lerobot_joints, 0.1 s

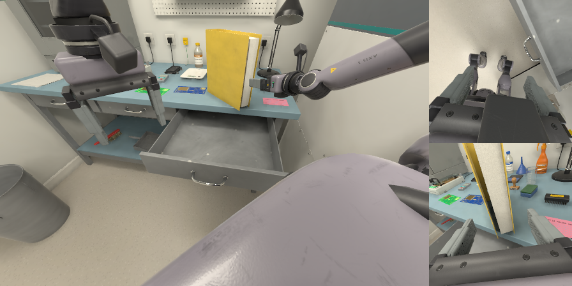R joints 0 130 -30 118 -22 -29 -29, 492 -524 1046, 94 -20 -26, -21 -98 -1, 94. L joints 120 -2 -91 71 -61 98 -106, 401 -47 1082, 0 0 -100, 0 -100 0, 94. Torso joints 314. Camera 127 -47 1244, 61 -42 -67, -56 -83 0
{"right_j1.pos": 0.2, "right_j2.pos": 129.5, "right_j3.pos": -30.0, "right_j4.pos": 117.8, "right_j5.pos": -22.3, "right_j6.pos": -29.3, "right_j7.pos": -28.8, "right_grip.pos": 100, "left_j1.pos": 120.0, "left_j2.pos": -1.7, "left_j3.pos": -90.9, "left_j4.pos": 70.8, "left_j5.pos": -60.9, "left_j6.pos": 97.8, "left_j7.pos": -105.6, "left_grip.pos": 100, "t1.pos": 313.7}

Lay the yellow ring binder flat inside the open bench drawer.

{"right_j1.pos": -0.4, "right_j2.pos": 129.4, "right_j3.pos": -29.4, "right_j4.pos": 117.4, "right_j5.pos": -22.1, "right_j6.pos": -29.2, "right_j7.pos": -28.8, "right_grip.pos": 100, "left_j1.pos": 119.9, "left_j2.pos": -1.8, "left_j3.pos": -91.0, "left_j4.pos": 70.7, "left_j5.pos": -60.9, "left_j6.pos": 97.9, "left_j7.pos": -105.6, "left_grip.pos": 100, "t1.pos": 313.7}
